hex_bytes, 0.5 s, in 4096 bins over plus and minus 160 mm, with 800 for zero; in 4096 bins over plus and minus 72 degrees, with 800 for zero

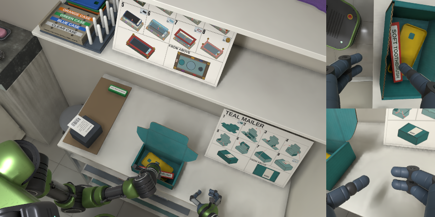R 259 1325 327, 5 47 88, 100 0 -5, 34, tips 0 -26 129, 12 24 130, -12 25 130. L 6 1302 380, -3 99 13, 43 -11 90, 65, tips 0 42 145, 12 -40 147, -12 -40 147. Base. Camera 1407, 4 87 50, 100 -5 0

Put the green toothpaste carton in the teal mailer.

800800800800800800BB38008008008008008008008008007D87629DD8078088017AD800800800800800800800800800800800800
